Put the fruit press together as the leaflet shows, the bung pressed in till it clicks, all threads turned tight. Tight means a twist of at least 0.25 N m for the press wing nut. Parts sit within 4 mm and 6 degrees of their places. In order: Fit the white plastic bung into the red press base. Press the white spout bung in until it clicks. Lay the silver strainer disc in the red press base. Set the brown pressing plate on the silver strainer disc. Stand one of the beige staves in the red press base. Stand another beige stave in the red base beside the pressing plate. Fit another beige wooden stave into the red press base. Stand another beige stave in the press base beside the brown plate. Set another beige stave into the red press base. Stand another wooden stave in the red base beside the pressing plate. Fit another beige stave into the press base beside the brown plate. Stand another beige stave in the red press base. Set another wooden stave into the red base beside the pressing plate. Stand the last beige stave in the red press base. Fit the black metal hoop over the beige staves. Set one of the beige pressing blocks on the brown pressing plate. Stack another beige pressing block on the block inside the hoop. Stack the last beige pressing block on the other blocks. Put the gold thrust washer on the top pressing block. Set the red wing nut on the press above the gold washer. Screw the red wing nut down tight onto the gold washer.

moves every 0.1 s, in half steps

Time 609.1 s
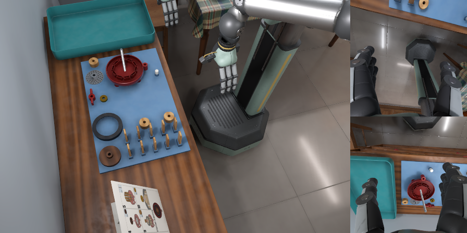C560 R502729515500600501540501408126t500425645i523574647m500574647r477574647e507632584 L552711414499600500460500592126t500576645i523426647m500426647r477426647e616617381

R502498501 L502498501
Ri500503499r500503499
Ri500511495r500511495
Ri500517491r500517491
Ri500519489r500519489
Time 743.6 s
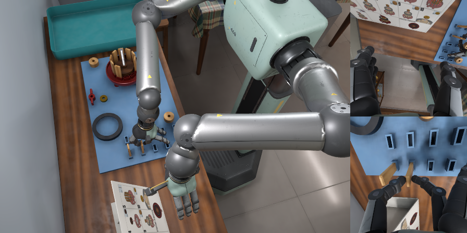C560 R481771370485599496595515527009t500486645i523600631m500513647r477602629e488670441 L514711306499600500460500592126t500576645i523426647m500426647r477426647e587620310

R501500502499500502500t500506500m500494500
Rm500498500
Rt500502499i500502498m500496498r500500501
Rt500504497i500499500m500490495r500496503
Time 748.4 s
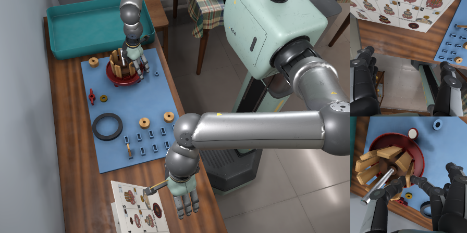C560 R465764467488599510577516438004t500488645i523578645m500510646r477584643e481655523 L514711306499600500460500592126t500576645i523426647m500426647r477426647e587620310

R502504501
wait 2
Rt500504498m500493497r500503499
Rt500501500m500499500r500501500
Rt500499500m500501500
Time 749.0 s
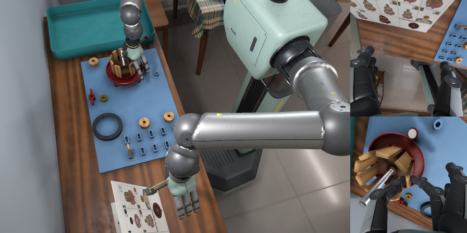C560 R465764467488599510577516438005t500488645i523578645m500510647r477585643e481656523 L514711306499600500460500592126t500576645i523426647m500426647r477426647e587620310

Rr500498501
R502500501t500499500m500501500
Rt500499500i500502499r500499500
Rt500496500i500504498m500504500r500504498
Ri500504498
Ri500508496m500502500r500507496
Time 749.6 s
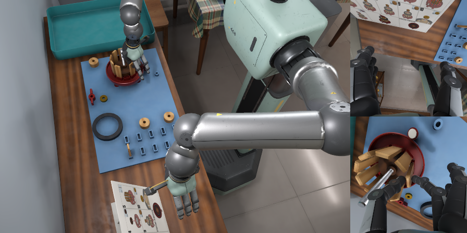C560 R465764467488599510577516438012t500484645i523581643m500514647r477587642e481656522 L514711306499600500460500592126t500576645i523426647m500426647r477426647e587620310

Rt500499500i500511494m500501500r500508494
R502486501i500512492r500509493
R502464501i500512492r500506495e505476505
R502446484498496499500i500509493r500512490
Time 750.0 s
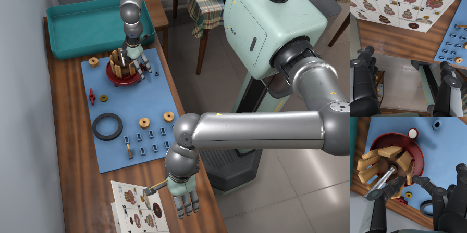C560 R464761467488599510577516438014t500483645i523594635m500515647r477591638e481654523 L514711306499600500460500592126t500576645i523426647m500426647r477426647e587620310

R504442457500488500500i500507495
R505454429500480500500i500505496m500501500r500510492
R505480408500476500500r500506495
R503498399500474500500t500499500e475492404
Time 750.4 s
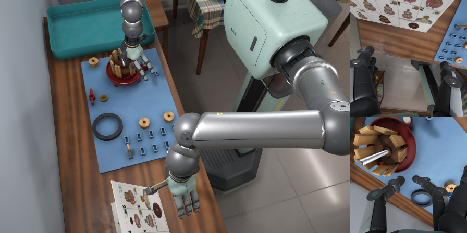C560 R465752453486599508585516449015t500483645i523602630m500515647r477600631e479649513 L514711307499600500460500592126t500576645i523426647m500426647r477426647e587620310

R503504399500472500500r500502498e480494401
R505504400500472500500m500501500e486498403
R506502402500472500500r500501499
R507502400498472499500t500499500r500503498
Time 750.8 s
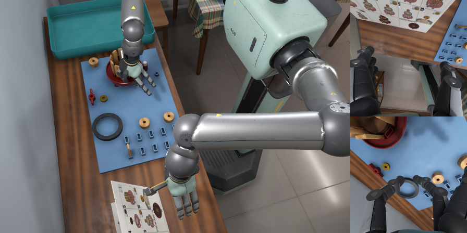C560 R466753431486599506593516468016t500482645i523602630m500516647r477600631e476648491 L514711306499600500460500592126t500576645i523426647m500426647r477426647e587620310

R505502400498472501500
R503502399499472502500m500501500r500501499
R503502399500472500500
R505502400498472499500t500499500e516504411
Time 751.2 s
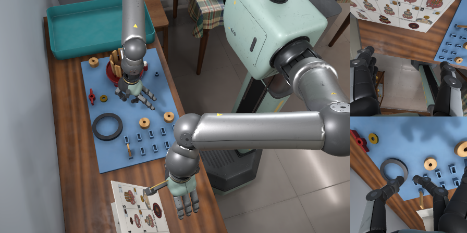C560 R466754408485599503598515488018t500482645i523602630m500517647r477603629e477650472 L514711306499600500460500592126t500576645i523426647m500426647r477426647e587620310

R504502402498472501500
R504502404499472502500m500501500
R504502402500470500500
R504502402498472501500t500499500
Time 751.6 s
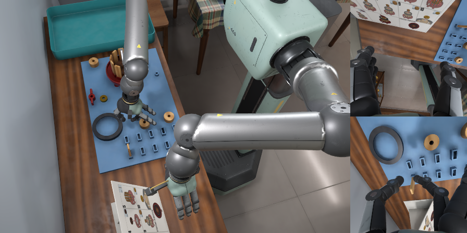C560 R467755386485599499598515509019t500481645i523602630m500518647r477602629e483651453 L514711306499600500460500592126t500576645i523426647m500426647r477426647e587620310

R502504403498472501500
R502518418499476502500
R503540443499484502500
R504544472498492499500
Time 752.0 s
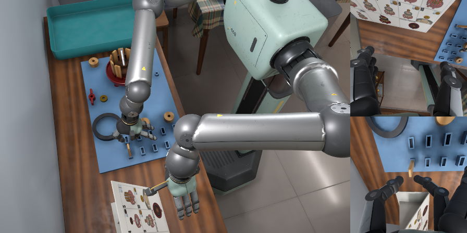C560 R468759368485599497595515526020t500480645i523602630m500518647r477602629e491657437 L514711306499600500460500592126t500576645i523426647m500426647r477426647e587620310

R500522492498496499500
hold
hold
R503498505
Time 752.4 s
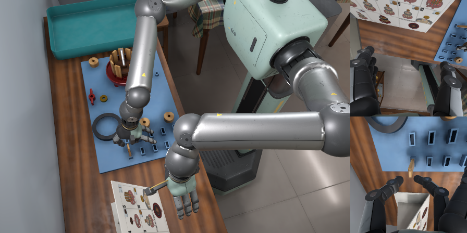C560 R468762366485599496595515528020t500480645i523602630m500518647r477602629e492660436 L514711306499600500460500592126t500576645i523426647m500426647r477426647e587620310

R503508503
R501526502
R501536504501500502500t500505500m500496500
R501538504t500506500m500494500
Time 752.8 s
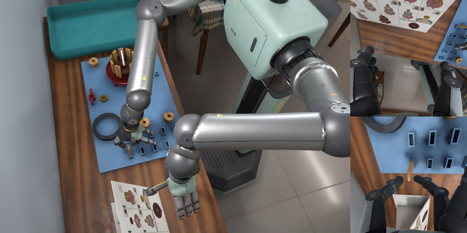C560 R468767366485599496595516528019t500481646i523602630m500517647r477602629e492663435 L514711306499600500460500592126t500576645i523426647m500426647r477426647e587620310

R503530503t500506500m500494500
Rt500507499m500494499
Rt500506499m500494499
Rt500506500m500494500
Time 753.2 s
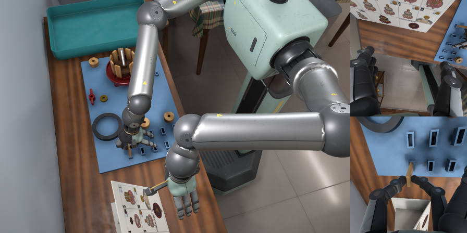C560 R468771366484599497595516528006t500488645i523602630m500511647r477602629e493666434 L514711306499600500460500592126t500576645i523426647m500426647r477426647e587620310

Rt500502499m500496498
Rt500505497i500496503m500491495r500497503
Rt500508496i500494505m500486493r500494505
Rt500508496i500494505m500487494r500494505
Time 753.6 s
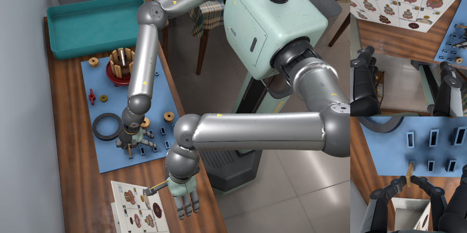C560 R468771366484599497595516528004t500489645i523599632m500510646r477600632e493666434 L514711306499600500460500592126t500576645i523426647m500426647r477426647e587620310

R501486502i500494505r500494505
R501466502i500494505r500494505
R501442504t500508497i500493505r500493505e499460504
R501420504500502500500i500493504e500446506
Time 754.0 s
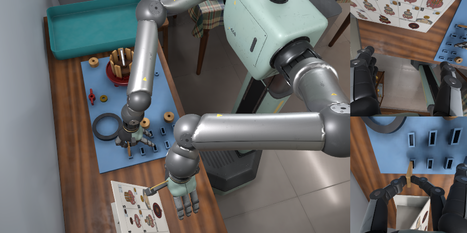C560 R468765366484599496595516528003t500489645i523592638m500510646r477592638e492661435 L514711306499600500460500592126t500576645i523426647m500426647r477426647e587620310

R500420521500510500500
R497440547500522500500i500494503r500496502
R494464565499530498500i500493504r500496502
R492484575499534498500i500493504r500496503
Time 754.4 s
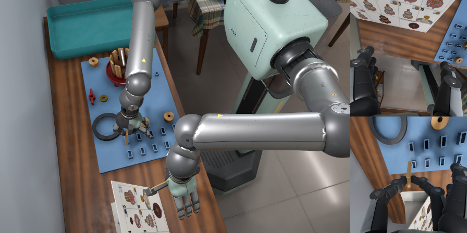C560 R467752374484599498598516514003t500489645i523584642m500510646r477586641e488651444 L514711306499600500460500592126t500576645i523426647m500426647r477426647e587620310

R493494577500536500500i500494503r500495503
R495498578502538501500r500497502
R496498576501538498500r500501499
R495498578501536498500r500501499e479498552
